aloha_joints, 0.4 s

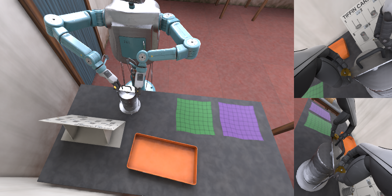R joints 115 38 -119 110 86 -28 23, 482 -63 232, 1 10 -99, 59 81 9, 18, tips 16 32 123, 20 64 124, 4 65 123. L joints 99 32 -96 114 55 -80 95, 497 83 233, -2 -11 -99, -99 -11 3, 23, tips 15 -27 124, 21 -65 126, 4 -65 126. Torso joints 342. Base. Camera 988 185 965, -51 -4 -86, -10 99 2
[1.726, 0.565, -1.676, 1.993, 0.958, -1.392, 1.654, 0.24, 0.015, -0.027, 0.124, 0.021, -0.065, 0.126, 0.004, -0.065, 0.126, 2.006, 0.657, -2.082, 1.916, 1.501, -0.485, 0.399, 0.18, 0.016, 0.032, 0.123, 0.020, 0.064, 0.124, 0.004, 0.065, 0.123, 0.342, 0.000, 0.000, 0.000]

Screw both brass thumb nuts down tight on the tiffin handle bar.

[1.722, 0.621, -1.678, 2.009, 0.956, -1.270, 1.486, 0.02, 0.016, -0.044, 0.120, 0.021, -0.055, 0.122, 0.004, -0.059, 0.123, 1.987, 0.656, -2.037, 1.969, 1.254, -0.592, 0.774, 0.02, 0.017, 0.050, 0.117, 0.021, 0.052, 0.121, 0.005, 0.058, 0.123, 0.341, 0.000, 0.000, 0.000]
